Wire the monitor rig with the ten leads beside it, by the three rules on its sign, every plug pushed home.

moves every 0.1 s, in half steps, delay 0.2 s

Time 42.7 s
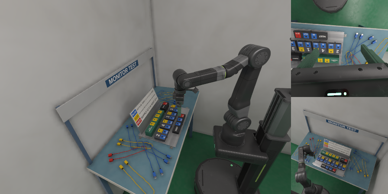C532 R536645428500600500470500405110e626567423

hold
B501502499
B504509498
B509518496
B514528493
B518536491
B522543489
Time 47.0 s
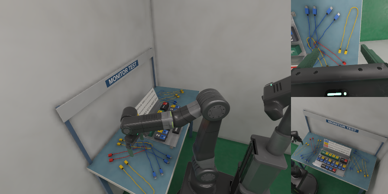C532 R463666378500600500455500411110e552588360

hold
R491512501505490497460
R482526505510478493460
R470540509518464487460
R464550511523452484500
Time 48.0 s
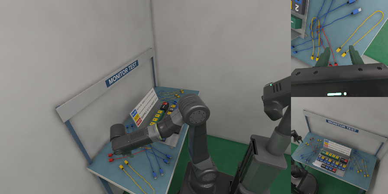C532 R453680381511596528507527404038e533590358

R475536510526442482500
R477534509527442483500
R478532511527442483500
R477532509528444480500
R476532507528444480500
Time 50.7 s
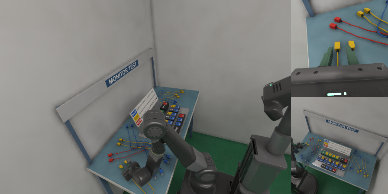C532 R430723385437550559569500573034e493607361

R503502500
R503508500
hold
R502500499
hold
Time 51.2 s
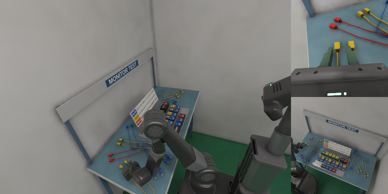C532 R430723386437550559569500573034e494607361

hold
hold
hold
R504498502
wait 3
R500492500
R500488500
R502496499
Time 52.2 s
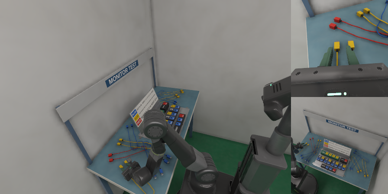C532 R430723386437550559569500573034e494607361

R502508499
hold
hold
hold
R503494500
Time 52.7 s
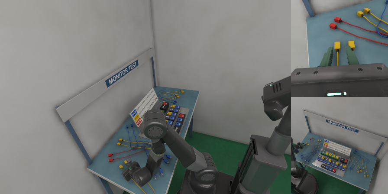C532 R430723385437550559569500573034e493607360

R503490500
R503496500501502502500
R503506500
R500508500
hold
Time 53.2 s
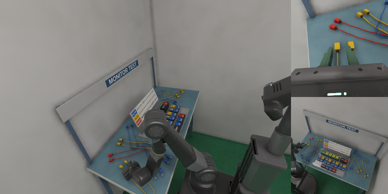C532 R430722385437550560569500572034e494607360

hold
hold
R497502495
R491506491497500500500
R487510499
R483512514
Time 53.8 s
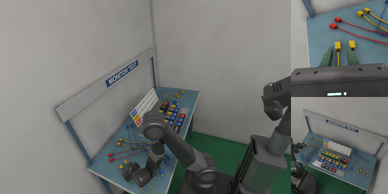C532 R430723385437550560569500572034e492608360

R478518525
R475522527
R481520521
R491514511
R500506503
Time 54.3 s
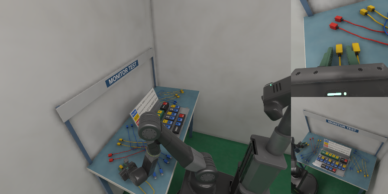C532 R424728388438550560569501572034e487612363

hold
hold
R503498500500500500466
hold
hold
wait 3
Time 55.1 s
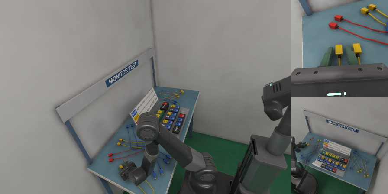C532 R423730390438551560569501572034e485613364

hold
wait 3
R503478500
R504452502
R514416510498502501500
R524392520495506503500
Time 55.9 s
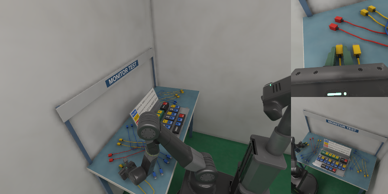C532 R423727390438550560569501572017e487612364

R541384534484520512500
R555394547473534521500
R567416558467542526500
R574436563464546525500
R578454565464548525500
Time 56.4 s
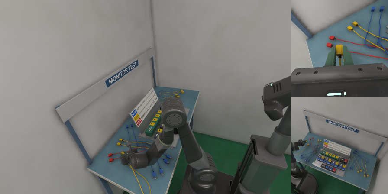C532 R433700398442553562579518558017e515596363

R580466566462548526500
R579480567462546526500
R579488567462546526500
R575494565462548526500
R574500563462548526500
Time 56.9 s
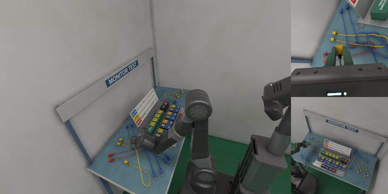C532 R451691414454562564586549515017e539589364

R573506561464548525500
R571508560464546525500
R566512556464546525500
R562514554463544524500
R554514550466542521500
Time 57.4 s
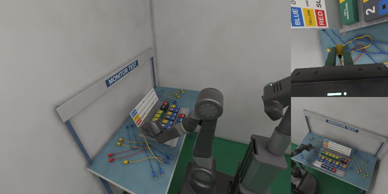C532 R473692432464574556563564456017e550588362

R548514544468540520500
R544514542468540520500
R543516541469540522500
R542518539467542523500
R539518538464544525500
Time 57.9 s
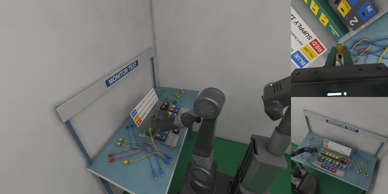C532 R486695445466583545526554420017e551588363

R534518537461544525500
R531520534461546525500
R527524532462546526500
R525528532464544525500
R520540535471536521500
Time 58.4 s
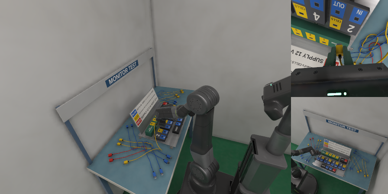C532 R496701455462587530479524405017e547589370

R515556536479526515500
R508560526489514508500
R502554513
R498534501500502500500
R499516498
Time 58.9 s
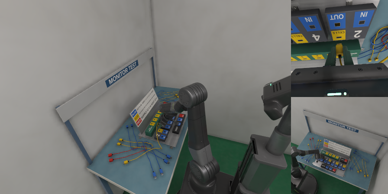C532 R500712463456587523455500411017e541593387

R500504497
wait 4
R499498498
R498498497
hold
hold
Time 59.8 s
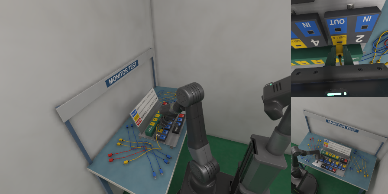C532 R499717463456587523454500411017e539594391

hold
R499502498
R499504498
R500508500
R502510499
R502514499
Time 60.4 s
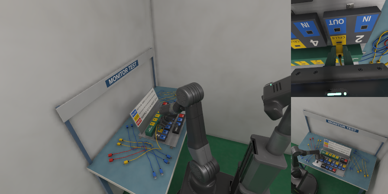C532 R499718463456587523454500411017e539594391

R499514498
R499512498
hold
hold
hold
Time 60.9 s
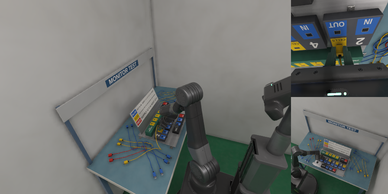C532 R499720463455586524454501411017e538595393

R499516498
R499522498
R499526498
R499530498
R499524498
R499524498
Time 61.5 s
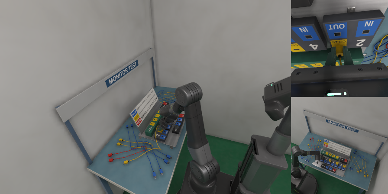C532 R499721463455586524454501411017e538595394

hold
hold
R499516498
R499508498
R499502498
R499498498499500498515
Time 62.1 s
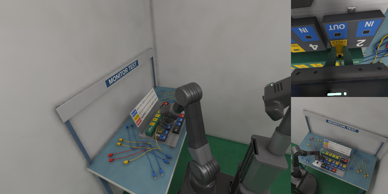C532 R499721463454586524454500411017e538595395

hold
hold
hold
hold
hold
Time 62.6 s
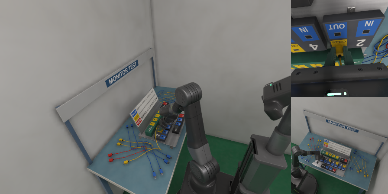C532 R499721463455586523454500411019e538595394

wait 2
R507488495
R513472491500500500503
R522446482496502501500
R526428474490508500500
R518432470476522500500
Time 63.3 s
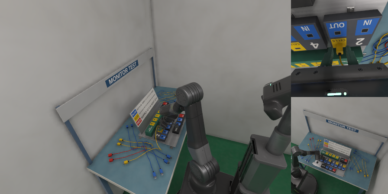C532 R500719463456587523454500411032e539594391

R505450469461536503500
R491464470453544503500
R483470468451544503500
R475474464451544503500
R470478460451544503500
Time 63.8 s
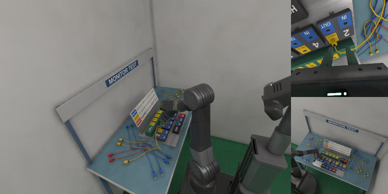C532 R503703455458590510435478427032e545590379

R460482457452544505500
R453484455452544505500
R447486449451544503500
R440486447451544503500
R433488442452544505500
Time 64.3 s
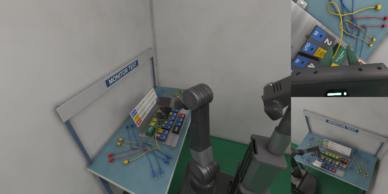C532 R494698445455588487415453475035e544591380

R427492439452544505500
R421496436452544505500
R417498434452544505500
R413502432452544505500
R410508431452544505500
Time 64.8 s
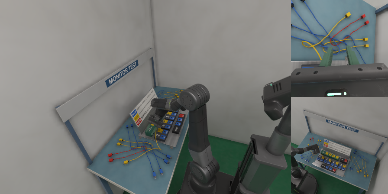C532 R476695429444577471418452532035e540591380

R408516432451546503500
R407524434451546503500
R407538434452544505500
R412556437455542505500
R428572450463534504500
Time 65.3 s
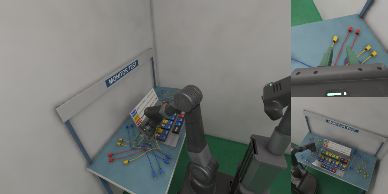C532 R452698411429561466442476578035e533593382

R446582462475524503500
R469574477488514501500
R488556489
R498534497
R502520499
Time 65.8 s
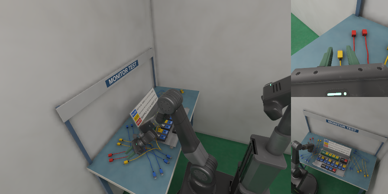C532 R434716399419550470466500594035e514601392

R502508499
R502502499
hold
hold
hold
hold
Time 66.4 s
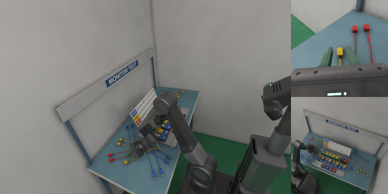C532 R434722399419550471466500594035e510604395

hold
R503500500
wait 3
R497508495
R491518494
R485528493500502500500
R485534493500504500500
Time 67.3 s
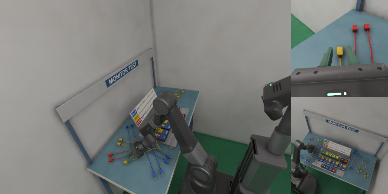C532 R433723399419550471466500594035e509605395

R491528494
R498516497498502501500
R500506497
hold
hold
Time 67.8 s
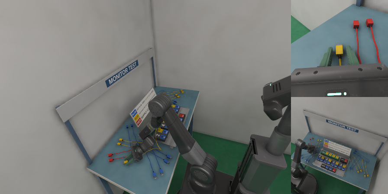C532 R430730398418550472468500595035e503610399

R502498499500500500465
hold
hold
hold
hold
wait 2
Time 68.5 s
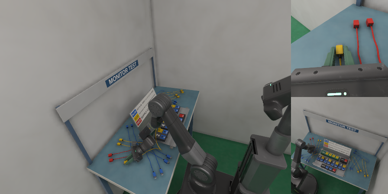C532 R430730398418550472468500595017e503610399

hold
R503478500
R504452502
R507418507503500500500
R513394515504496499500
R524384527513488498500
